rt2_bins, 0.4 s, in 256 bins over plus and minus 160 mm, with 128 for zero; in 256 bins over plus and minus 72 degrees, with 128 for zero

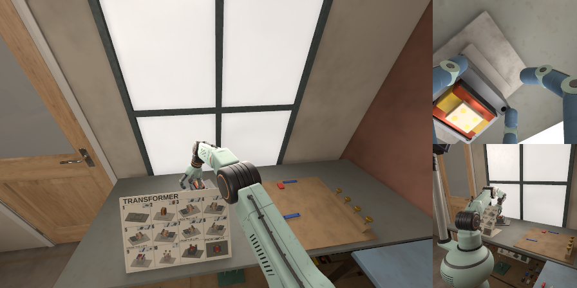R 630 276 93, -12 32 -94, 70 70 15, 72, tips 0 -55 146, 24 14 143, -38 32 146. Base. Camera 57 198 734, 84 -11 -53, -13 -99 0

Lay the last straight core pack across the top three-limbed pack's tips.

0 128 128 128 128 128 128 58 128 115 128 147 139 129 108 137 130 128 128 128
